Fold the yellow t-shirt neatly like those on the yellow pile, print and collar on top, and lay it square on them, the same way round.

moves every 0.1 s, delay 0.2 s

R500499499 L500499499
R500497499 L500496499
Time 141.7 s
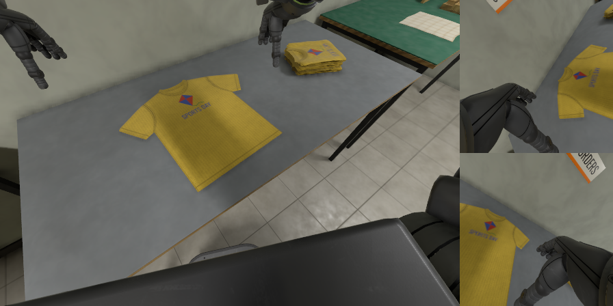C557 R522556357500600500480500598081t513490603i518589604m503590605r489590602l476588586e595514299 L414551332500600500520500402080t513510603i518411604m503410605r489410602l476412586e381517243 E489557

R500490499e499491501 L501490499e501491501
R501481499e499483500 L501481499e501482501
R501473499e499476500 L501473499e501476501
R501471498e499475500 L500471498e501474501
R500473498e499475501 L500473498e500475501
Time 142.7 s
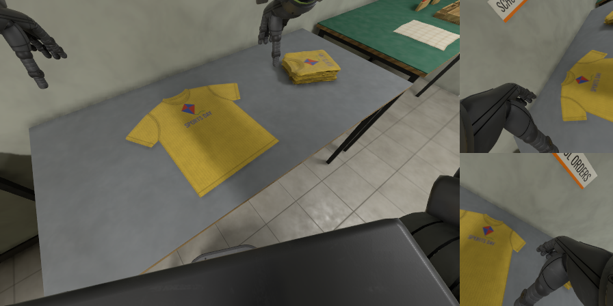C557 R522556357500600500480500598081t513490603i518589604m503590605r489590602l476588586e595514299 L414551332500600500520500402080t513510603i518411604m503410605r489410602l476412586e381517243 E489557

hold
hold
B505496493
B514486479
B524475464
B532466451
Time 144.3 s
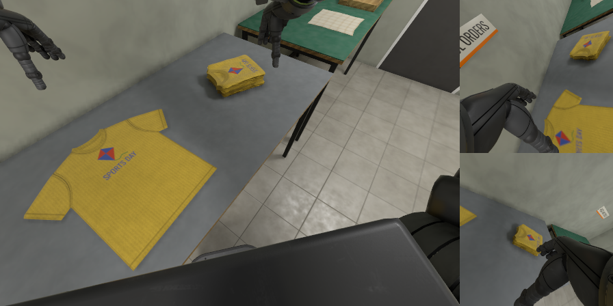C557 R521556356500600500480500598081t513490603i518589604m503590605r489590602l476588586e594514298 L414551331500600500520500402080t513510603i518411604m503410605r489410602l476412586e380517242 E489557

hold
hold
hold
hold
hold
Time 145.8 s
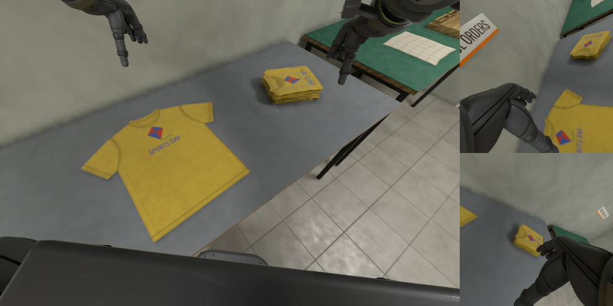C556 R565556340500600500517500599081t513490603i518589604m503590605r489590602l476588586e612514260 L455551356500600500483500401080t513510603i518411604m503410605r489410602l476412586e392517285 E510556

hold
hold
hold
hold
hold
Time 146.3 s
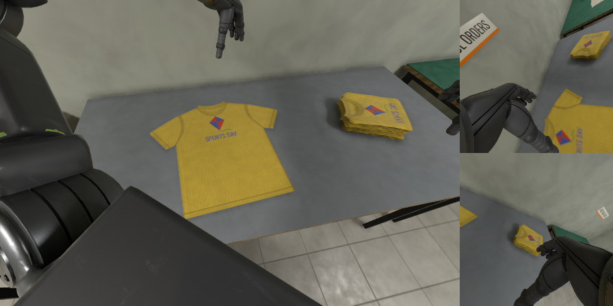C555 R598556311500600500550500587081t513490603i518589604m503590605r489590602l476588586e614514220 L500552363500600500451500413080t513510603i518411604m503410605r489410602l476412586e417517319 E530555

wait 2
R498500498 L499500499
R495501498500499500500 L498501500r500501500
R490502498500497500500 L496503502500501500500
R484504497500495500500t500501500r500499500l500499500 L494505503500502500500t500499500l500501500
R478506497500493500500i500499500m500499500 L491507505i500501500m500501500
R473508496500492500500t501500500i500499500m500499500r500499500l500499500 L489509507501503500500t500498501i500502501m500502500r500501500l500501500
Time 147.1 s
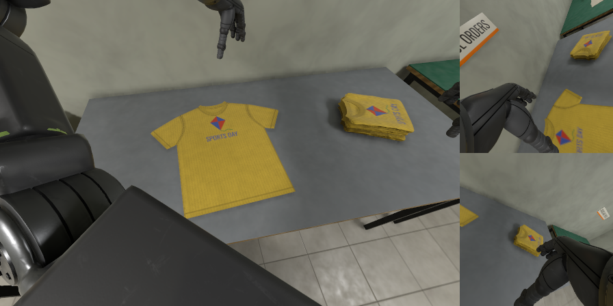C555 R597557311500600500549500587081t513490603i518589604m503590605r489590602l476588586e614514219 L500552364500600500450500413080t513510603i518411604m503410605r489411602l476412586e417518319 E530555

R467510495500490500500t500501500m500498500r500499500 L487511509501503500500t500499500i500501500
R462512495500489500500i500499501m500498500r500499500l500500501 L486513511501504500500i500501500m500502500r500501500l500500501
R456513494500486500500r500499500e496496510 L484515512500505500500r500501500
R452515494500485501500t500501501i500498501m500498500r500498500l500499501e495495513 L482518513500505501500t500499501i500501501m500502500r500502500l500501501
R447518493500483501500e494496517 L480520514501506501500m500501500
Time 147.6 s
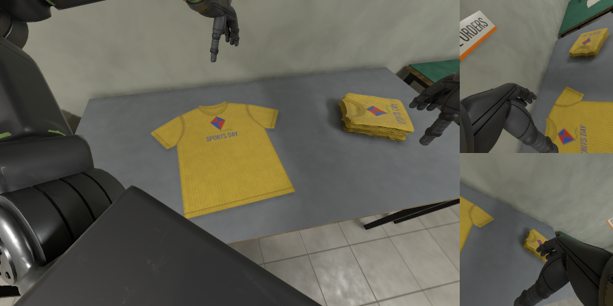C555 R585561309500600500538500593081t513491604i518588604m503588605r490588602l476587586e614514221 L496556367500600500446500416080t513508604i518413605m503412605r490412602l476413586e413522319 E530555

R444520492500481501500t500502501i500498500m500498500r500498500l500498501e493497521 L478522515501506500500t500498501i500502501m500502500r500502500l500502501e488524500
R441522492500479500500 L478523516501507500500
R440523492500478500500t500503500i500499500m500498500r500498500l501500500 L477524517501507500500t500498500i500503500m500502500r500502500l501500500
R440523492500478501500t500504501i500499500m500499500l500499501 L478525517501508501500t500494501i500502500l500501501
R442524492500478501500t500510501i500496501m500497500r500498500l500498501 L478526516501508501500t500498500i500499500m500502500r500502500l500499499
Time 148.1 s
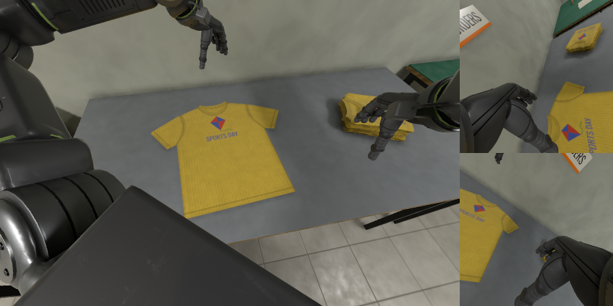C555 R563568307501600500513500599080t513493604i518585605m503585605r490586602l476585587e611512229 L487565374500600501439500421080t513507604i518414605m503415605r490414602l476415587e408531319 E530555

R444524492500478501500t500503500i500498500m500499500l500499501e484502536 L479526515501507501500t500497500i500501500l500502501
R446524493500477501500t500509501i500495501m500497500r500498500l500498501e483504537 L480526515501507500500t500491501i500505501m500503500r500502500l500502501
R448524493500477501500t500498500i500501500m500499500r500498500e482507537 L481526514501507500500t500499500i500502500m500501500r500502500l500501501
R450524493500478501500t500507500i500496500m500496500r500497500l500498501e482510537 L482526514501507500500t500492501i500503501m500504500r500503500l500503501
R453525493500478501500t500496499i500500499m500498500r500498500e481513536 L483526512501507501500t500503499i500499499m500502500r500502500l500499500
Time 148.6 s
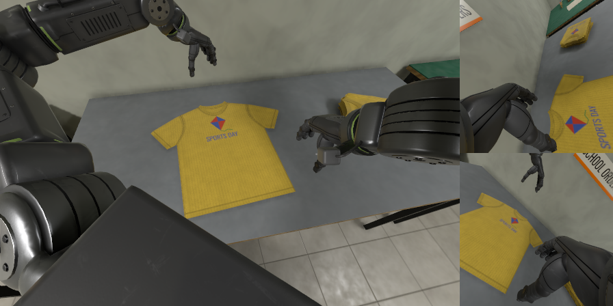C555 R539579304501600500481500598069t513501605i518581606m503583605r490583602l477584588e605512243 L478576381499600502431500428071t513501605i518418606m503417605r490417602l477416588e404538317 E530555

R455525494500478501500t500501500i500499500r500498500l500499501e480515535 L484526512501507501500t500499500i500501500r500502500l500503501e499513501
R457525494500478501500t500513500i500493501m500494500e480516534 L484526511501508501500t500489500i500506500m500504500
R459525494501478501500t500500499i500499500m500499500r500498500l500498501e479517532 L485526511501508500500t500501499i500501499m500502500r500502500l500500501
R462525495501478501500t500508500i500494500m500497500r500498500 L486526510501507500500t500498500i500501500l500502501
R464526495501477500500t500492499i500501499r500497500l500498501 L487526509501507500500t500492499i500504500m500504500r500503500
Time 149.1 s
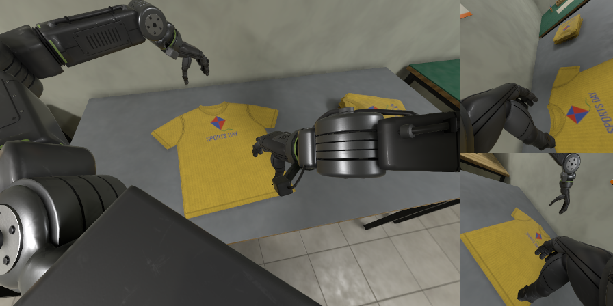C555 R519589302501600499451501587063t513504606i518579606m503579605r490580602l477580590e597517259 L471588387498600503423501436064t513497605i518420606m504420605r490420602l477419589e403543317 E530555

R466526495500478500500m500499500 L487526509501507501500t500502500i500499500m500501500
R467526495500478500500t500495499i500501499m500499500r500498500l500498501 L488526508501507501500t500497500i500502500m500502500r500503500l500501500
R470525495500478501500t500502500i500499500 L489526508501508501500t500507499i500500499
R472525496500478501500t500501500m500498500r500498500l500498501 L490526507501508500500t500503499i500501499m500501500r500502500l499500500
R475526496501478501500t500504500i500497500 L491526506501508500500t500501500i500499500l499499500
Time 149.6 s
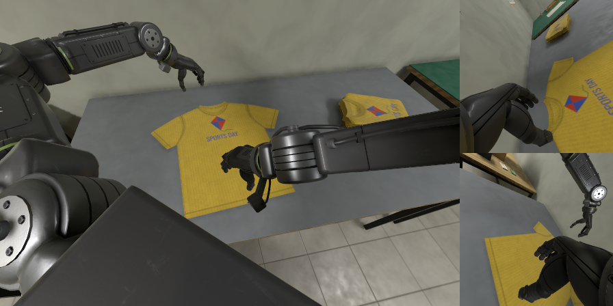C555 R503600300501600500425501567061t513503605i518576605m503577605r490577602l477578591e587524270 L465599392498600504417501445057t513493605i518423606m504424605r490423602l477424591e404546318 E530555

R476526496501478501500t500509500i500494500m500497500r500497500e476515517 L491526506501507500500t500493500i500502500m500503500r500502500l499499500
R478526496500478500500t500501500i500499500m500499500l500499500e478519516 L492526505501507501500t500498500m500501500
R480526496500478500500t500508500i500496500m500496500r500497500l500498500e480524515 L493526505501507501500t500493500i500506500m500502500r500502500l500501500
R483526497500478500500t500497500i500501500m500498500e486530513 L494527504500507501500t500502500i500502500
R485526497501478501500t500498500i500499500m500498500r500498500l500498500e491537511 L494527503500507501500t500501500i500502500m500503500r500502500l500502500
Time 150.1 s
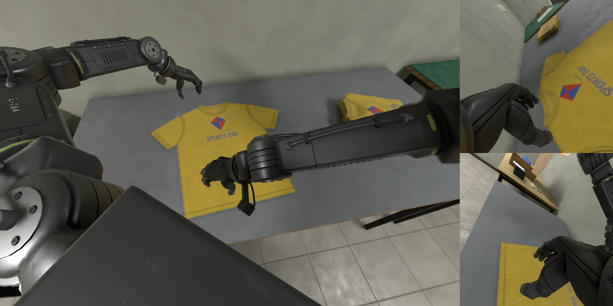C555 R492611299500600500408501539050t513510605i518571605m504574605r490574602l477576591e577531278 L461611395499600505411501455053t513491605i517426605m504426605r490426602l477425592e407549321 E530555

R487526497501479501500m500499500e497545508 L496526502501507500500
R489525497501480501500m500501500r500498500e498552506 L496525501501507500500i500502500r500502500l500501500
R491524497500481500500t500505500i500498500m500499500e500554502 L497523501501507500500t500496500i500502500
R493521497500482500500t500500499i500499500m500498500l500499500e498551500 L498521500501506501500t500499500m500502500r500502500l500501500
R496520498500483500500t500504500i500498500m500498500e499547497 L499519500501505501500t500495500i500503500
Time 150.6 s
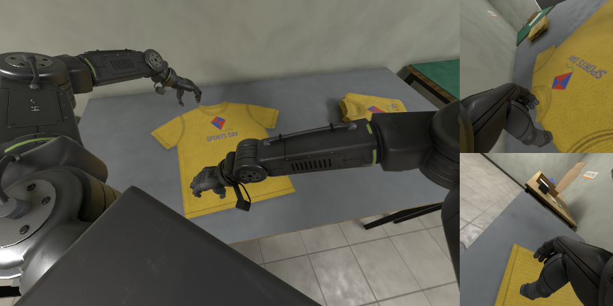C555 R486623298500600500400500509051t513508605i517571605m504572605r490572602l477573592e574546282 L459623397498600506407501464051t513492605i517429605m504429605r490428602l477427592e411553324 E530555

R497517498501485500500t500510499i500493500m500495500r500499500l500499500e499543495 L499517499501505500500t499500500i500501500l500501500
R498514498501488500500t499500500i500499500m500499500e497536495 L499514499500504500500
R499513498501490500500t500499500l500499500e496527496 L500511499500504500500t500501500r500501500l500501500
R500511499500492500500t500495500m500501500e496522496 L500509499
R500508499500493500500e497519496 L500507498501502500500
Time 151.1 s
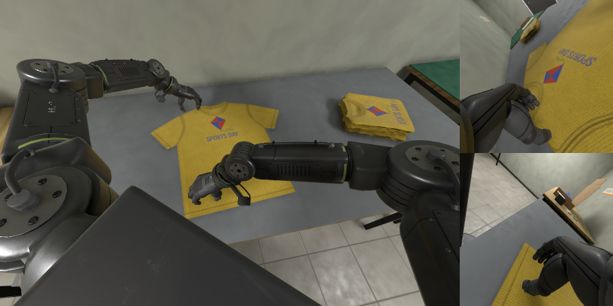C555 R483631298500600500401500485039t513515604i517566606m504568605r490570602l477572592e573566281 L458631397499600506404501472045t512489605i517431605m504431605r490430602l477429592e414557326 E530555

R500505499500495500500e498516496 L500505498
R500503499t500499500e498513497 L501503498500501500500
R500502499
hold
hold
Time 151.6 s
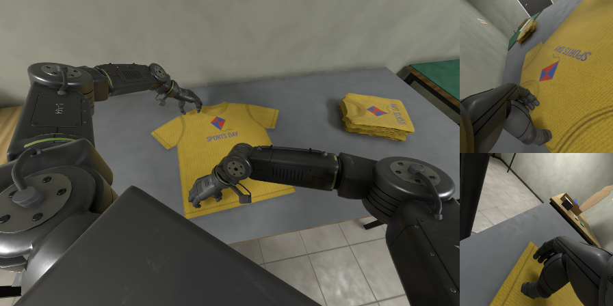C555 R483635298500600500403500476046t513510604i518568605m504569605r490570602l477571592e572573280 L458635397499600507403501475046t513490605i517431605m504431605r490431602l477429592e416559327 E530555

hold
hold
hold
R501499498 L500498498
R501498497 L500497497
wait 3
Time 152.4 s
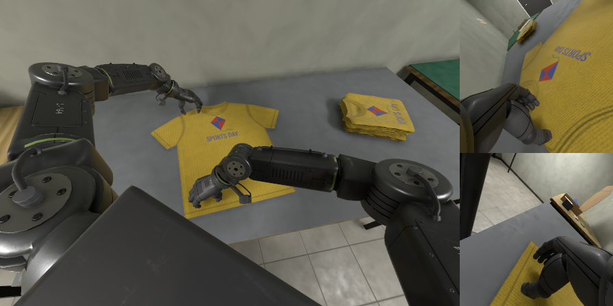C555 R483635298500600500403500476046t513510604i518568605m504569605r490570602l477571592e572574279 L458635397499600506403500475046t513490605i517431605m504431605r490431602l477429592e416559327 E530555

hold
R501500499 L502499499
R502502499 L503501500
R504503499 L504502500
R504503499 L504502500
R504503498 L503502500
R502503498 L502502500
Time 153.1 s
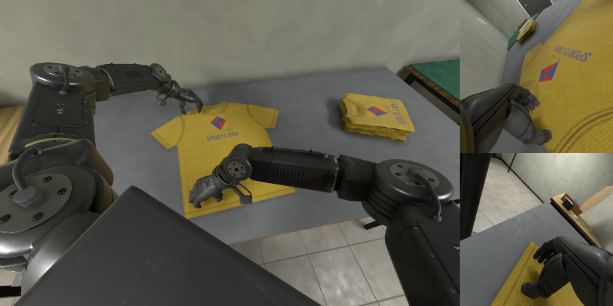C555 R484635298500600500403500476046t513510604i518568605m504569605r490570602l477571592e573574279 L459635397499600506403500475046t513490605i517431605m504431605r490431602l477429592e417559327 E530555

L501502499
R501502499 L501502499
R501502499 L500503499
R501503499 L500503499
R500503499 L500502499
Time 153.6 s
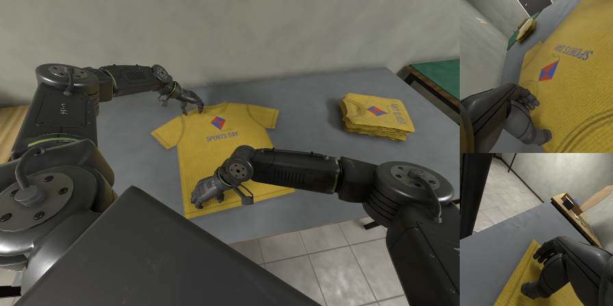C555 R485636297500600500403500476046t513510604i518568605m504569605r490570602l477571592e573575279 L459636398499600506403500475046t513490605i517431605m504431605r490431602l477429592e418560328 E530555

R500503499 L501502499
L501502499
R500502498 L501502498
R500502498 L500502498
R500503499 L500502498
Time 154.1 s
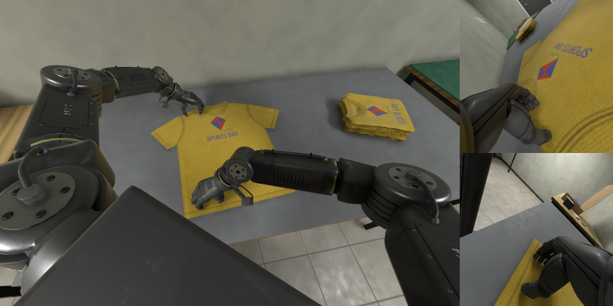C555 R485638298500600500403500476046t513510604i518568605m504569605r490570602l477571592e573576278 L459638398499600506403500475046t513490605i517431605m504431605r490431602l477429592e419561328 E530555

R500503499 L500502499
hold
L500502499
hold
Ri500501500 Lt501500500i501500500
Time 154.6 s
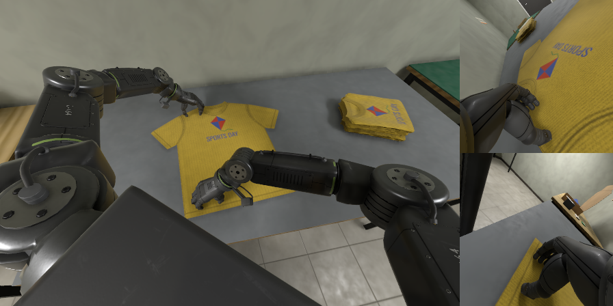C555 R484639298500600500403500476046t512510604i517568605m504569605r490570602l477571592e573577279 L459639399499600506403500475046t512490605i517431605m504431605r490431602l477429592e419562329 E530555

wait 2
Rt500504500i500498500m500499500r500495500l500496500 Lt500496500i500502500m500501500r500505500l500504500
Rt501511499i500495500m500497500r500493500l500494500 Lt501488499i500506500m500503500r500506500l500506500
Rt501518497i500491499m500496499 Lt501480497i500510499m500505499
R501502499t501518497i500490499m500495499r500496500l500496500 Lt502480496i500511499m500506499r500504500l500504500
Rt501514498i500490499m500494500r500495500l500496500 Lt501487497i500509499m500506499r499505500l500505500
Rt500504500i500494500r500494500l500495500 Lt500497500m500505500r499506500l500506500
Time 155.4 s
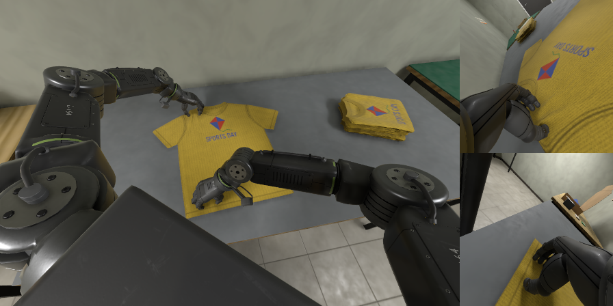C555 R484639298500600500403500476031t513521603i517563605m504566604r490563602l477565592e573577279 L459639399499600506403501475029t513478603i518437605m504435605r490436602l477435592e419562329 E530555

Rt500499501i500497500r500496500 Lt499502501i500502500m500503500r500504500l500504500
Rt500493502i500502501m500501501r499501500l500501500 Lt499508503i500498501m500500501r500499500l500499500
R501502499t499488502i500505501m500503501r500505500l500504500 Lt499512502i500495501m500497501r500495500l500495500
Rt499488502i500506501r500506500l500505500 Lt499513502i500494501m500496501r500494500l500494500
Rt499489501i500507501m500504501r500504500 Lt500512501i500493501
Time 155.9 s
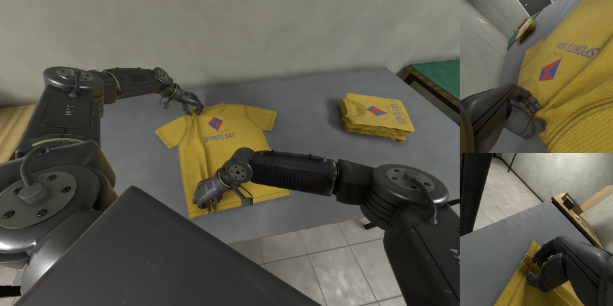C555 R484639298500600500403500476021t513526603i517557605m504561605r490559602l477561592e573577279 L459639399499600506403501475020t513474603i518442604m504440605r489441602l477439592e419562329 E530555

Rt500491501i501507501 Lt500510501i500494501
R500502499i501506500 Li500494501m499498501
Rt501495500i501505500m500502500 Lt500505500m499498500
Rt501499500i500502500m499500500r500498500l500499500 Lt501496500i500501500m500501500r500505500l500505500
R501502499t501506499i500498500m500499500r500495500l500495500 Lt501488498i500506499m500503499r500507500l500506500
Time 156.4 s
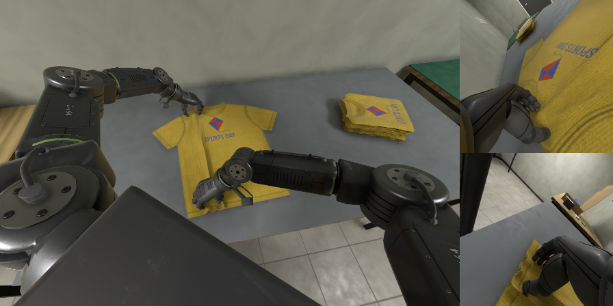C555 R484638298500600500403500476038t512514605i518564605m504564605r490564602l477565592e573577279 L459639399499600506403501475038t512487605i517436605m503436606r489436602l476434592e419562329 E530555

Rt501515498i500492499m500497500r500494500 Lt502479496i500510498m500506499
Rt502525494i499487498m500494499 Lt502474493i500513497m500507498
Rt502526492i499486497m500493498l500498500 Lt501485496i500509498m500505499r500502500l500502500
Rt501514496i500491498m500494499r500497500l500496500 Lt500497500i500504500r500503500l500504500
Rt500501501i500497500m500497500r500495500l500495500 L499501498t499506503i500500501m500501501r500504500l500505500
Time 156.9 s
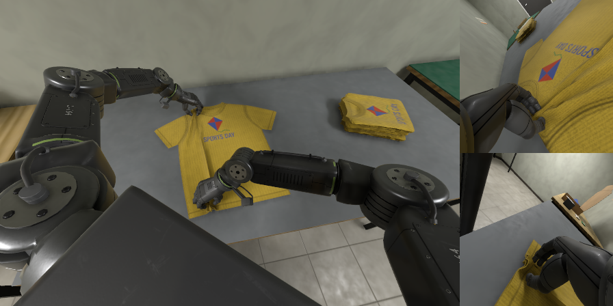C555 R485639298500600500403500476016t513530602i517556604m503559604r490558602l476560592e573577279 L459639398499600506403501475009t514466600i517446603m503442604r489442602l476440592e419562329 E530555

Rt499494503i500499501m500499501r500495500l501495500 Lt499507503i500499501r500504500
R500501499t499493503i500500501r500496500l501496500 Lt499506502i500499501r500504500l501503500
R500502499m500499501r500497500l500497500 L500502499t500505502l501502500
Rt500495502i500501501r500497500l500497500 Lt500505501i500498501
Ri500502501m500500501 Lt500504501r500501500l500501500
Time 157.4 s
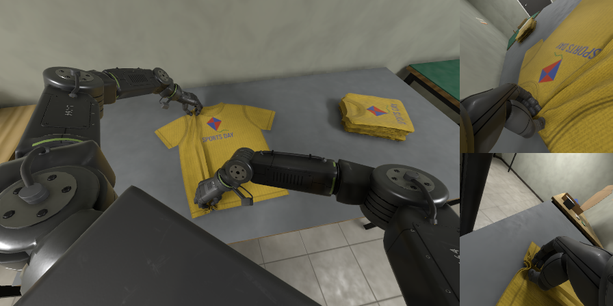C555 R485639298500600500403500476009t513532602i517552604m503555604r490553602l477554592e573577279 L459639398499600507403501475012t513470602i517447604m503444604r489447602l477446592e419562329 E530555

Rt500495501i500503501m500501501r500499500l500499500 Lt500504501r500499500
Rt500493501i501505501m500503501r500504500l500504500 Lt500506501i501495501m500498500r500496500l500496500
Rt500490501i501508501m500505501r500509500l500509500 Lt500509502i501493502m500496501r500492500l500492500
Rt500490501i500508501m500506501r500509500l500509500 Lt500509501i500492501m500496501r500492500l500492500
R501502499t500491501i500508501m500506501r500507500l500507500 Lt500509501i500492501m500496501l500494500
Rt500493501i500507501m500505501 Lt500508501i500493501
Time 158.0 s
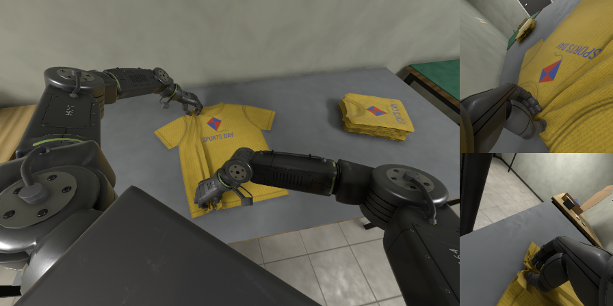C555 R484639298500600500403500476016t513526603i518553604m503555604r490554602l477556592e573577279 L459639399499600507403501475017t513474603i518446604m503443604r489445602l477443592e419562329 E530555

Rt500494501i500507501m500504501 Lt500507501i500494501m500497500
Ri500506501m500504501 L499502499t500506501i500494501
R500502499t500503500i500500501m500501500r500495500l500495500 Lt500498500i500499500m500501500r500505500l500505500
Rt501511498i500495499m500497499r500494500l500494500 Lt501490499i500504500m500503500r500506500l500506500
Rt502519496i500491498m500495499 Lt502481496i500509499m500506499
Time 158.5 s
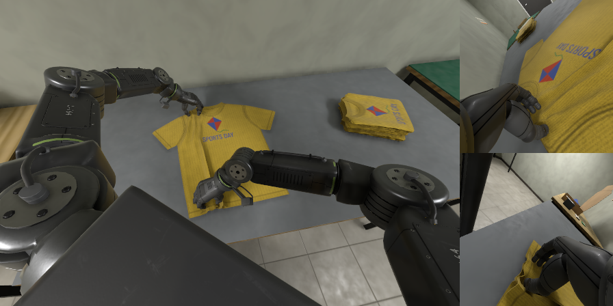C555 R485639298500600500403500476031t512517604i517561605m503561605r489561602l477562592e573577279 L459639399499600507403501475030t512482604i517440605m503439605r489439602l477438592e419562329 E530555

Rt502522494i500488497m500494499 Lt503475492i500513497m500507498
Rt502521492i500488497m500494499r500498500l500498500 L500502498t502478492i500513497m500507498r500502500l500502500
Rt501511496i500492498m500495499r500497500l500497500 Lt501491497i500507498r500503500l500503500
Rt500502500i500496500m500497500r500496500l500496500 Lt499500501i500503500m500502501r500503500l500504500
R501501499t500498502i500498501m500499501 Lt499503501i500502500r500503500
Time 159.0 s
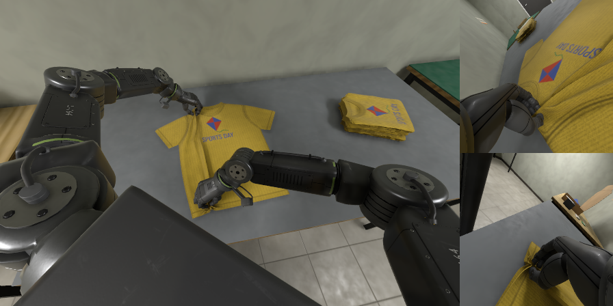C555 R484639298500600500403500476003t514537600i517551603m504555604r490555602l477556592e573577279 L459639399499600506403501475003t514462600i517448603m503446604r489445602l477444592e419562329 E530555

R501502499t500496502i500499500r500497500l500497500 L499502499t499504502i500501501r500503500l500503500
Rt499496502r500497500l500497500 Lt499505502r500503500l500503500
Rt499496501i500501500r500498500l500498500 Li500500501r500502500l500501500
Rt499494502i500502501m500501501r500502500l500502500 Lt499506502i500498501m500499501r500498500l500498500
Rt500491502i500505501m500503501r500505500l500506500 Lt499508502i500496501m500498501r500495500l500494500
